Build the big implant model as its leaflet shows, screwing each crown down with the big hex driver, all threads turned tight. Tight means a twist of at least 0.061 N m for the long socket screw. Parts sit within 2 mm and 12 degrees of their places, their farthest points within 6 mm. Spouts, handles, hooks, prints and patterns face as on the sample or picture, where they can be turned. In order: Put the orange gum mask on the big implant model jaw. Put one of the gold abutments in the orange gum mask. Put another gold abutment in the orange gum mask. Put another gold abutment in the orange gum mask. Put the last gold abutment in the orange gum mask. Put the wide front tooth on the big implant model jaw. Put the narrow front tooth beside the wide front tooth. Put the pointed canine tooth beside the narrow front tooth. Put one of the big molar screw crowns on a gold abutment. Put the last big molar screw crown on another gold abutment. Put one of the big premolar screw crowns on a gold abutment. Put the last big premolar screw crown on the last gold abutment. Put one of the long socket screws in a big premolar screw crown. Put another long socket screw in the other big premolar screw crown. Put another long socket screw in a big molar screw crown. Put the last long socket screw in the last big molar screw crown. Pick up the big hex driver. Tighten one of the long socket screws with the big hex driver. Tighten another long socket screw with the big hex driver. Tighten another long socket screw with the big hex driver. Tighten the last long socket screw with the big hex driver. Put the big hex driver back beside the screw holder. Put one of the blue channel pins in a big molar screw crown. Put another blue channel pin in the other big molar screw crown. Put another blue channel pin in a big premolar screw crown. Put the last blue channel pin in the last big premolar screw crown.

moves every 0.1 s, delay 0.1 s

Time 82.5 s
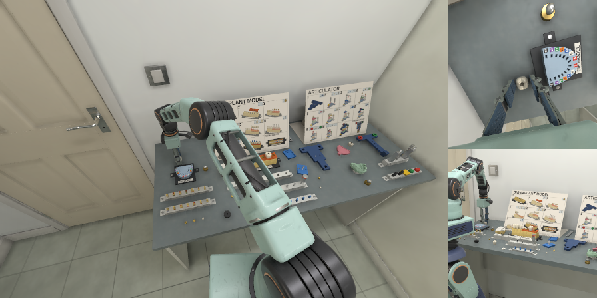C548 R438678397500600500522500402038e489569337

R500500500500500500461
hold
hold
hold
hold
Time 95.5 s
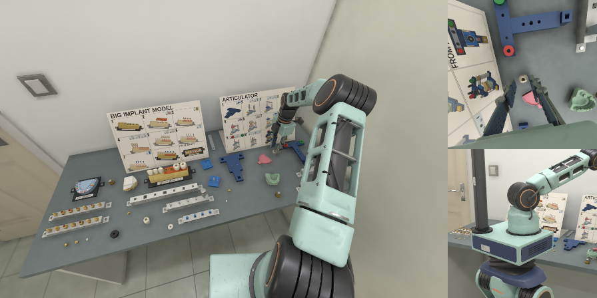C548 R566671409499600500537500407034e563555335

R500508497500498500500
R500510499
R499512501
R499512500
R500508500
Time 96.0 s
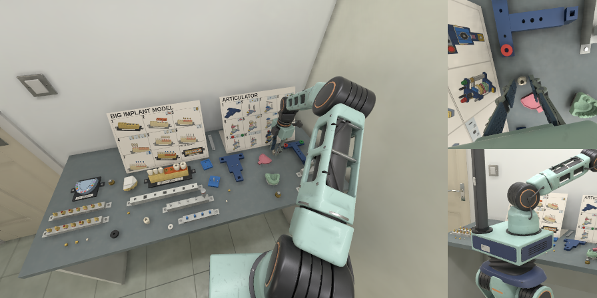C548 R566677408499600500539500408034e563557336

hold
hold
R500500500500500500465
hold
hold
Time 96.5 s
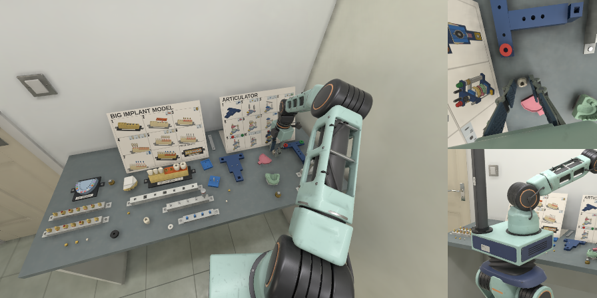C548 R566678408499600500539500408027e563558336

hold
hold
hold
R500497500
R500493500
R500489500
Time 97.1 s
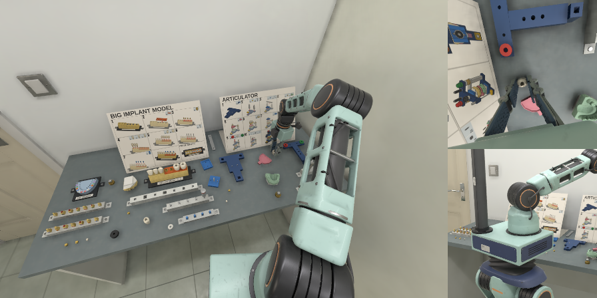C548 R566677408500600500539500408024e563557336

R498485499
R489481497
R477479494
R462481490500501499500
R453484487
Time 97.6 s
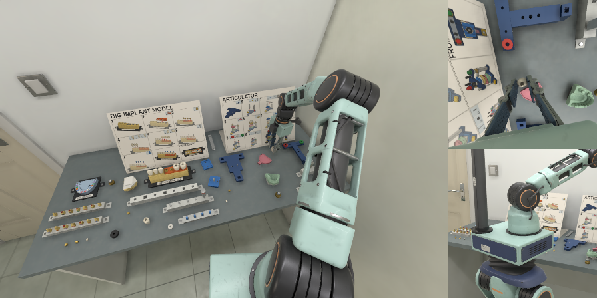C548 R559668406500600501539501408024e558547333

R448487486499501500500
R447488486499502501500
R447490486
R446490486500501501500
R447492486
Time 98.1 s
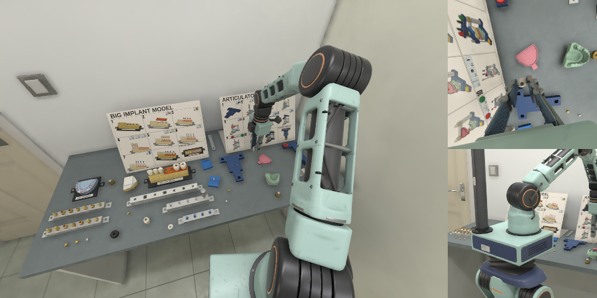C548 R531661399500600500537500407024e544537331

R446493485499501500500
R446493486499502500500
R446493486
R446494486500501501500
R446495485500501501500
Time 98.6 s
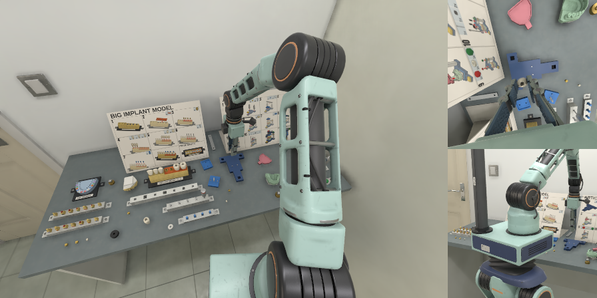C548 R502657391500600500534500406024e529533329

R446496485500501500500
R447495485500502500500
R446496485
R446496486500501501500
R446497486500501501500
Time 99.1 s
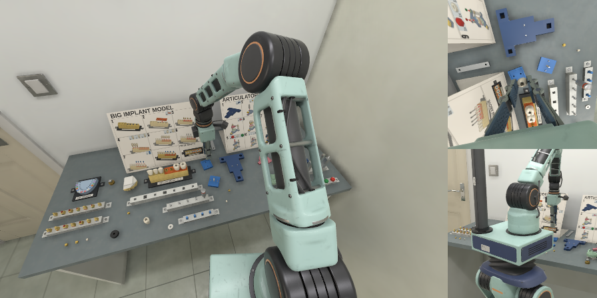C548 R472655383500600500532500405024e513533327

R447498486
R446499486500501500500
R446500486500502500500
R448502485
R452503486501501501500
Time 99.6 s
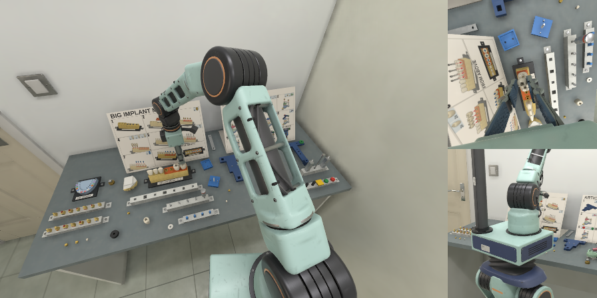C548 R443654376500600500529499404024e496539326

R463505490
R476506494500501501500
R489504498
hold
hold
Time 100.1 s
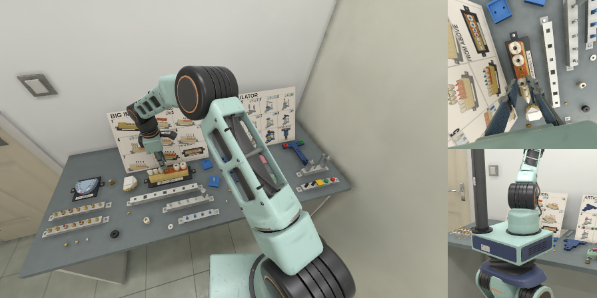C548 R428657372500600500528500404024e489543325

hold
R501503500
R501506500
R501508500500500499500
R501509500
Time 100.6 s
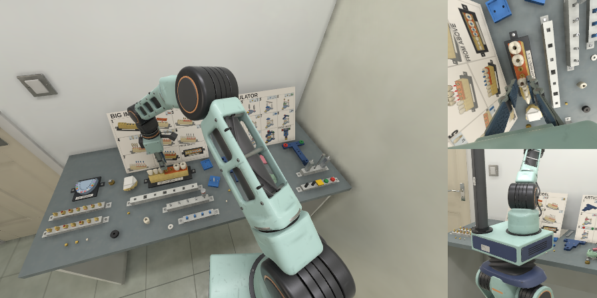C548 R429658372499600500528500404024e488544326

R500509499
R500509499
R500509500
R500508500
R500508500
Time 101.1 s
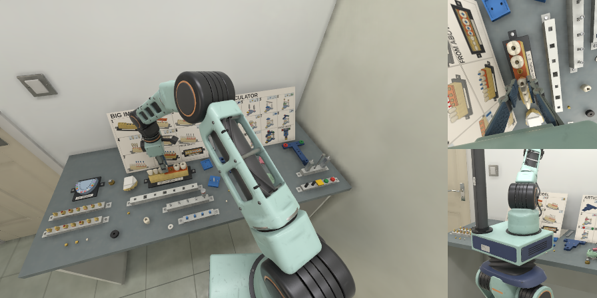C548 R429663372500600500528500404024e487547327

R500508500
R500505500
hold
hold
R500502500
R500500500500500500510
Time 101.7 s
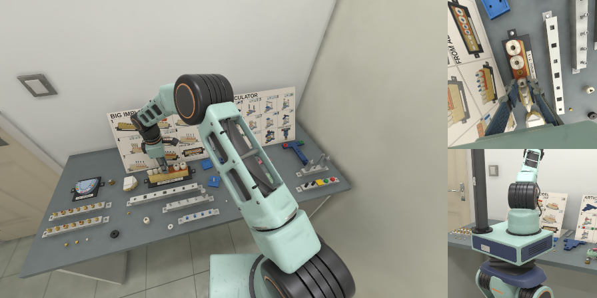C548 R429665372500600500528500404024e487548327

hold
hold
hold
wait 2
R500497500
R500494500
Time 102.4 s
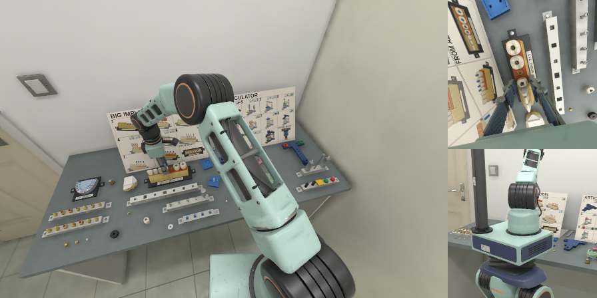C548 R429665372500600500528500404034e487547327

R500490500
R500486500
R500479499500499500500
R499473496
R497469485500497500500
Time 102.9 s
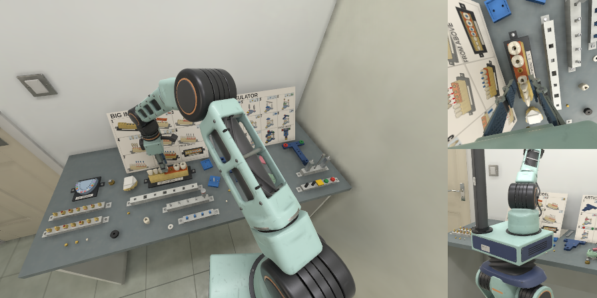C548 R429657372500600500529500404034e489542324

R495469474500494500500
R493481463500492500500
R491496455499491500500
R491509453499490499500
R492516454500490499500
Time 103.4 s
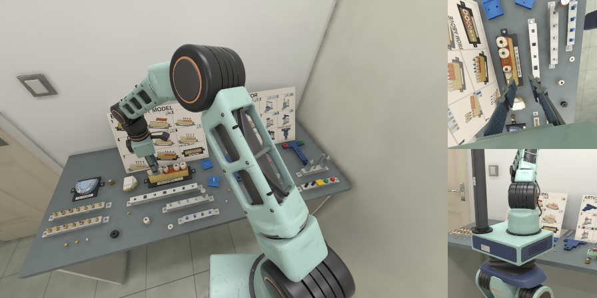C548 R425647354500600500541500409034e490531315

R491520456500490500500
R492523457499491500500
R492526458499491500500
R493528459500491500500
R493528463500492500500
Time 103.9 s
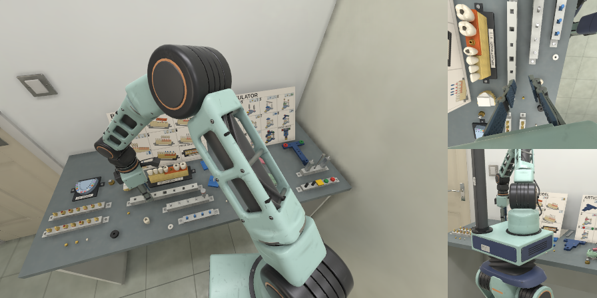C548 R421660330500600500557500418034e482532310

R494527467499493500500
R496522477499495500500
R498515486500497500500
R499507493
hold
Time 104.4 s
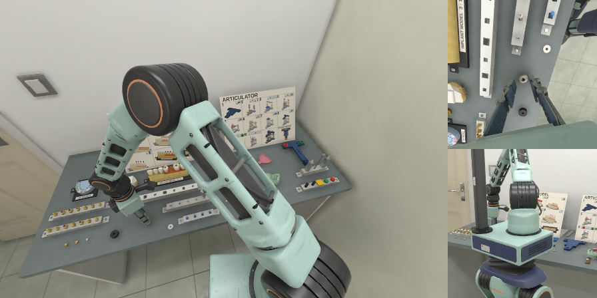C548 R418671317500600500565500424034e475536308

hold
hold
R500503501
R500506501
R500509501500499500500
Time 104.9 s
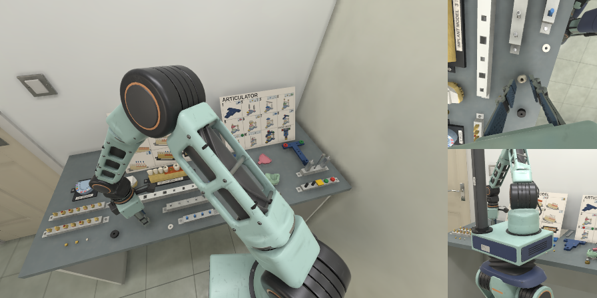C548 R418673317500600500564500423034e475537308

R500510500
R500512500
R500512500
R500508500
hold
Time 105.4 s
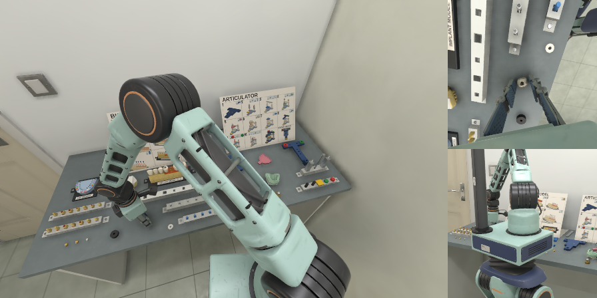C548 R418678317500600500565500424034e473540309

hold
R500500500500500500465
hold
hold
hold
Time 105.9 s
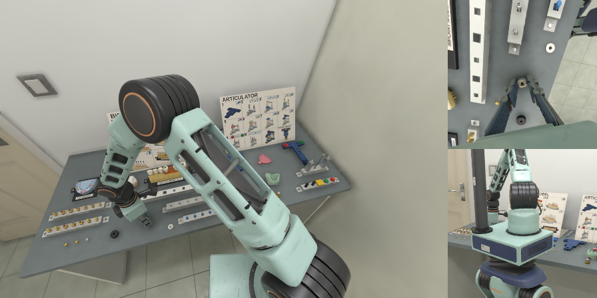C548 R418678317500600500565500424024e473540309

hold
hold
R500497500
R500493500
R500488500
R500485502
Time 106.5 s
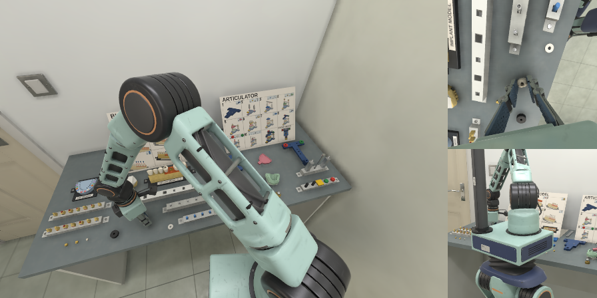C548 R418675317500600500565500424024e474538309

R502483509500502500500
R505482518500504500500
R509481531500507500500
R511482540499509500500
R512485545499509500500
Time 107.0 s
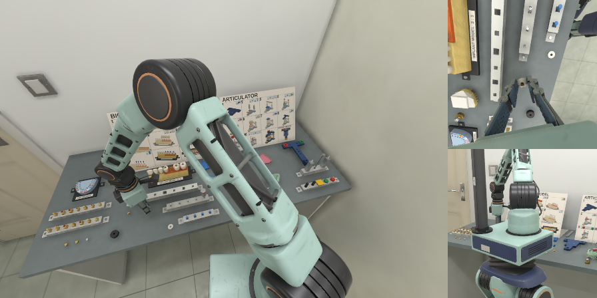C548 R422666330500600500558500418024e481534312

R513486546500509500500
R513487546501510500500
R513488546501510500500
R513490547500510499500
R513491546500510499500
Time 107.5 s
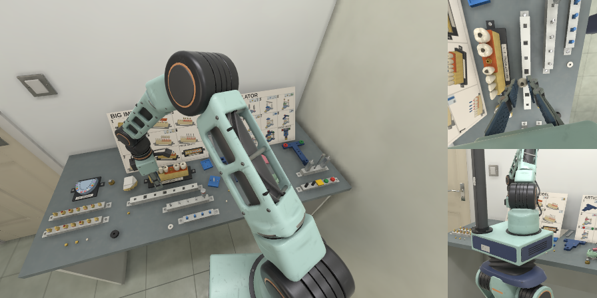C548 R429659355500600499542499409024e489536320

R512493544501509500500
R512494540501508500500
R508498530500506500500
R505501519500504500500
R503502509501502500500
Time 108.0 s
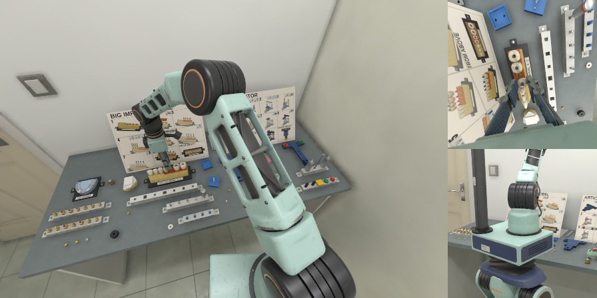C548 R434657373501600499529499404024e492542326

R501500503
hold
hold
R500503500
R500506499
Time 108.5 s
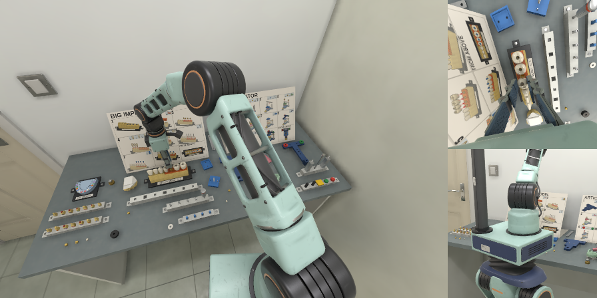C548 R434657374500600500529500404024e492542326

R500509499
R500509500
R500509500
R500509500
R500509500
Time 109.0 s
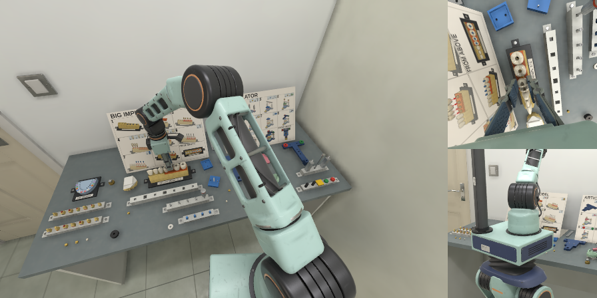C548 R434662374500600500529500404024e491544327

R500508500
R500508500
R500508500
hold
hold
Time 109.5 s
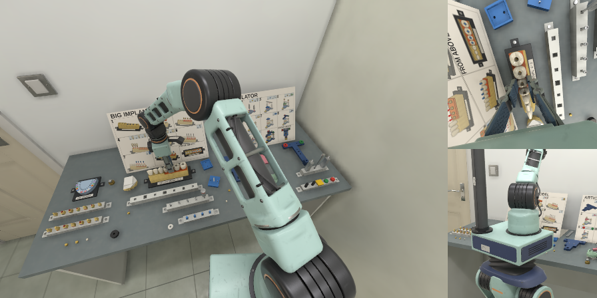C548 R434665374500600500529500404024e490546328

R499502500
R499500500500500500510
hold
R500500500
hold
hold
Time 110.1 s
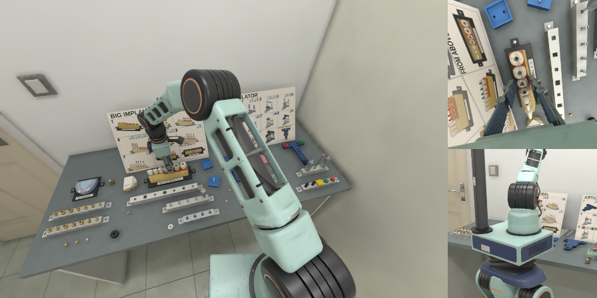C548 R434665374500600500529500404034e490546328

hold
R500497500
R500494500
R500490500
R500487498500500500482
R501485489
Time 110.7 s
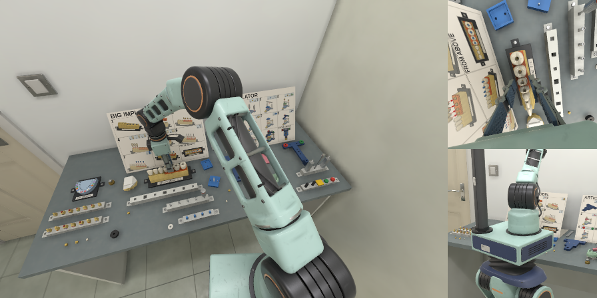C548 R434661373500600500529500404034e491543327

R503486477500501500500
R505493462
R506502452500501500500
R507510448500502500500
R507513448
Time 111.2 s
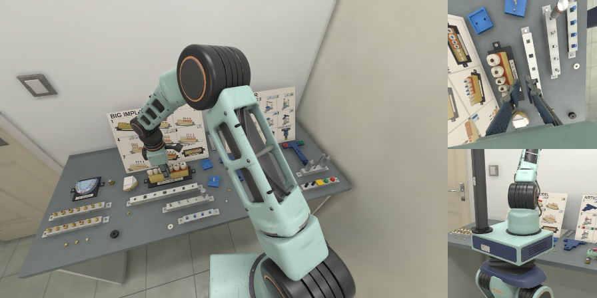C548 R437659353500600501527501404016e492531317

R506516450499501500500
R506517455499501500500
R505516465
R503511479
R501506490
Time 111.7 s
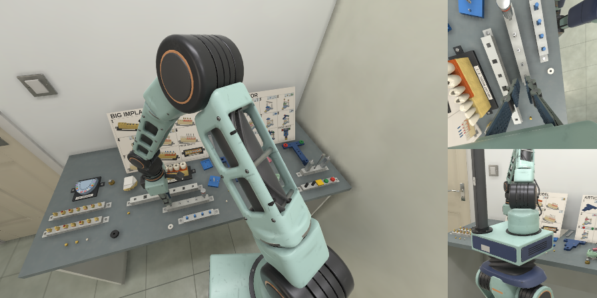C548 R440667332500600501525501403016e488528310

hold
hold
hold
hold
R500502500
R500504501500501500500
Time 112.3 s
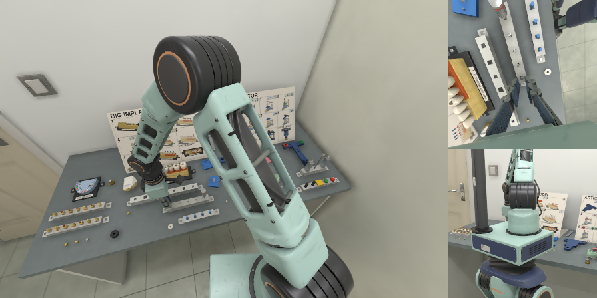C548 R440668331500600500525500403016e488528310

R500507501
R500509500
hold
R500502500
hold
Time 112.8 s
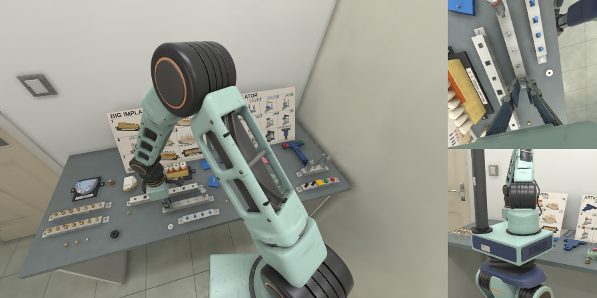C548 R440671331500600500525500403016e486530311

R500500500500500500483
hold
hold
hold
hold
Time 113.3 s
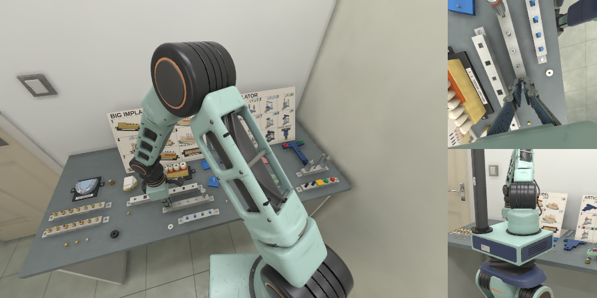C548 R440671331500600500525500403007e486530311

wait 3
R500497500
R500493500
R500487500
R500482502
R497480512
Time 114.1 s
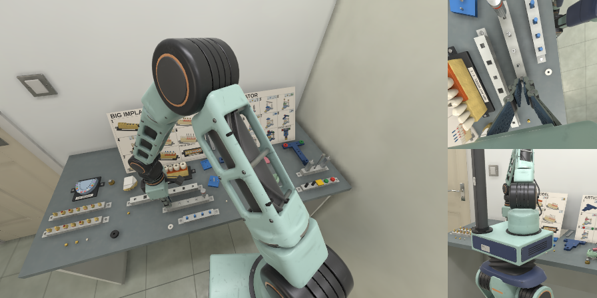C548 R440667331500600500525500403007e489527310

R493480524
R489481536
R487483545
R486485548
R486487550
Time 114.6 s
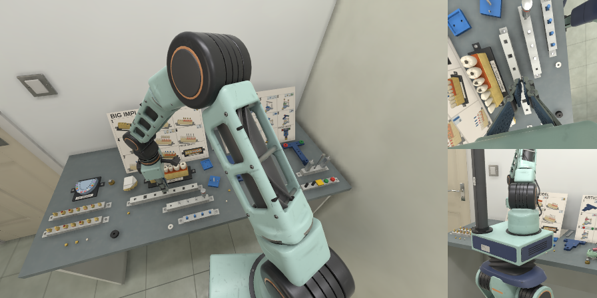C548 R435657349500600500525500403007e492531316

R486490547
R487492543
R490496534
R494500522
R497501510
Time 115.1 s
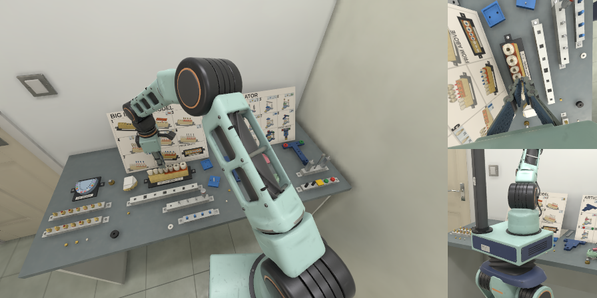C548 R429652370500600499525499403007e489541324

hold
R500500500
hold
R500501500
R500502499501500500500
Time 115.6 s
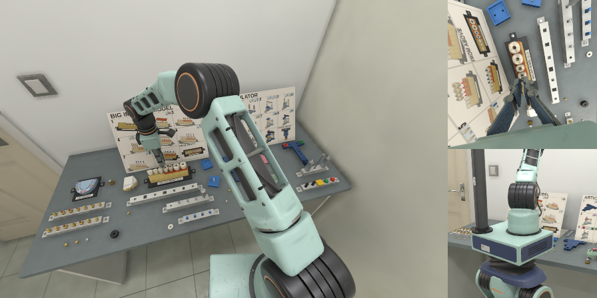C548 R428652372500600500525500403007e489542324

R500503499502500500500
R500506499502500500500
R500509500
R500512500
R500512500
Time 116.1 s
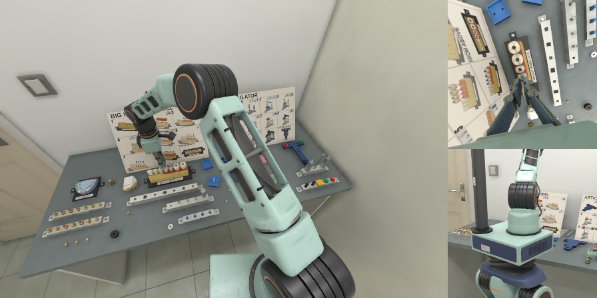C548 R428656372500600502525502403007e488542324

R500512499
R500510500
R500506500
hold
hold
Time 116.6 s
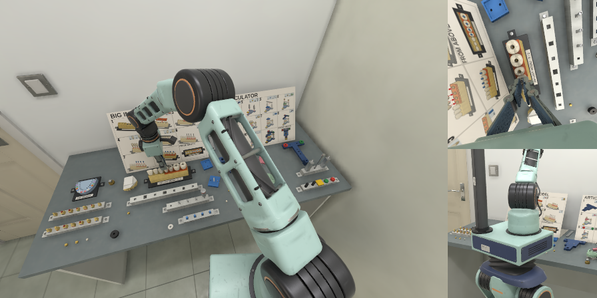C548 R428661372500600502525502403007e487544325

hold
R500500500500500500510
hold
hold
hold
hold
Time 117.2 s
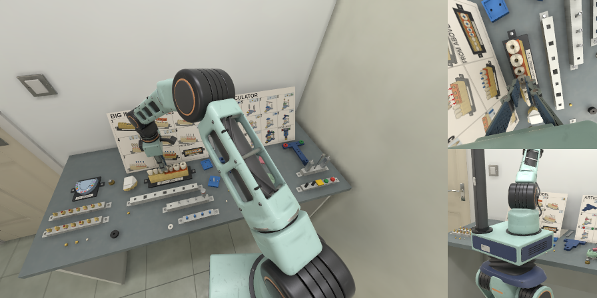C548 R428660372500600502525502403017e487544325

hold
R500498500
R501495499
R505491491
R510490481
R517496468499500500500
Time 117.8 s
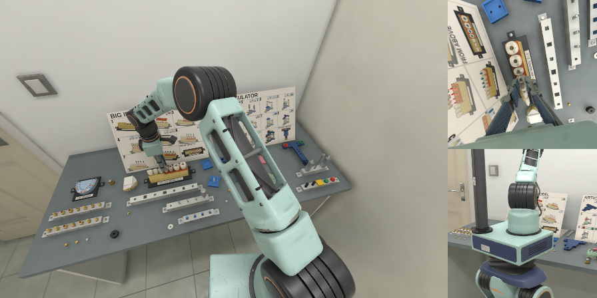C548 R430658369500600502525502403017e489539322

R522504458
R525510452499500500500
R525513452
R525516454498500500500
R523516458
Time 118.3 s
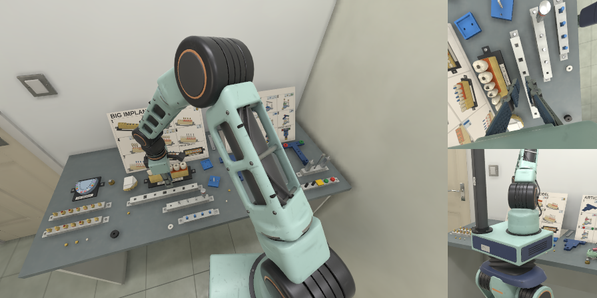C548 R442662346499600502524502403017e494527314

R518514469
R511512480
R504507490
hold
hold
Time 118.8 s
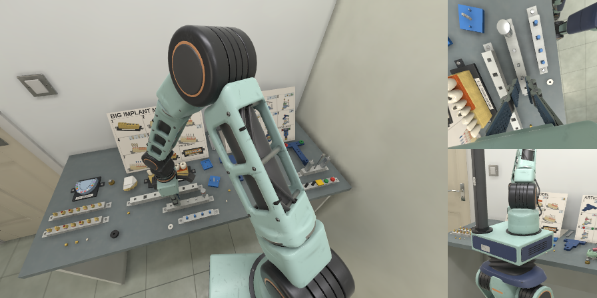C548 R448668333499600500525501403017e493526311

hold
R501502501
R501503501
R500506501
R500509500
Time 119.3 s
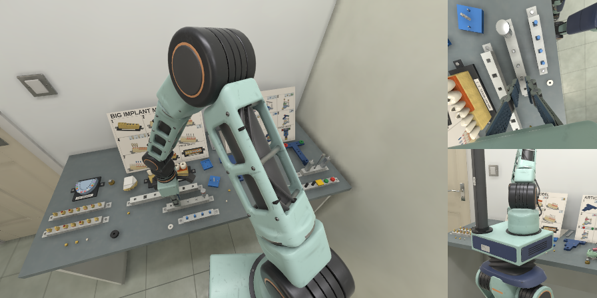C548 R449669333499600500524500403017e492527312

hold
R500502500
hold
R499500500500499500483
hold
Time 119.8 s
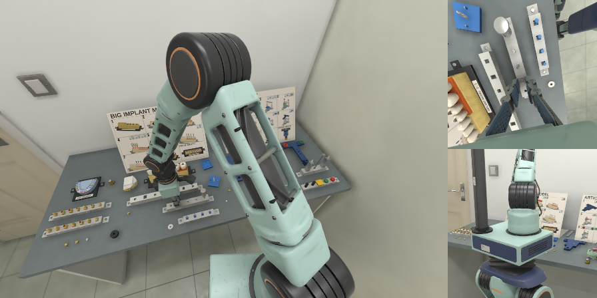C548 R449671333500600500525500403017e492528313

hold
hold
hold
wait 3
R500496500
R500492500
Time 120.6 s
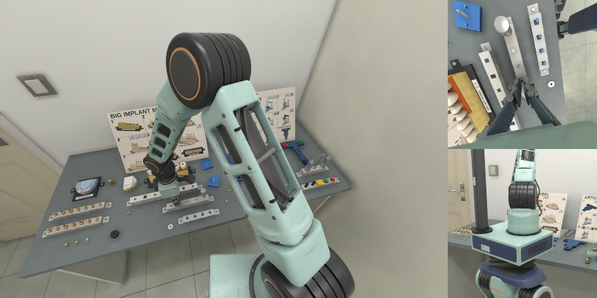C548 R448671333500600500525500403007e492527312

R500487500
R500483502
R496480512
R491480523
R487482535
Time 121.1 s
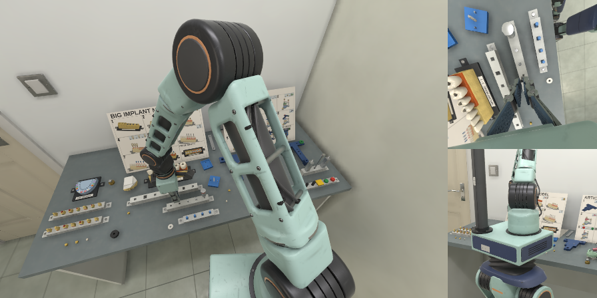C548 R447662337499600500525500403007e496524312

R484483543
R482485548
R482487548
R482490547
R483493542
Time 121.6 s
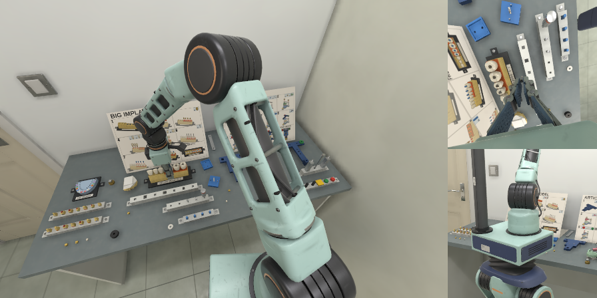C548 R439654361500600499525499403007e495533321

R487497533
R492500521501500500500
R496501510
hold
hold
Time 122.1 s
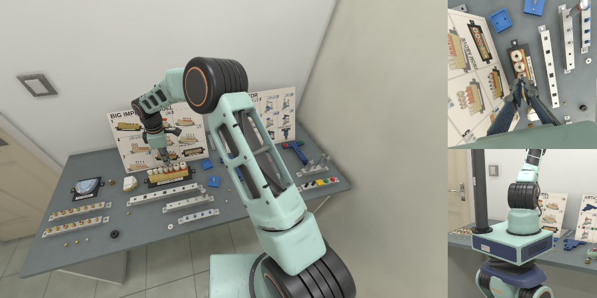C548 R434653373500600500525500403007e493540325

hold
R500501500501500500500
R500503499
R500506499
R500510500
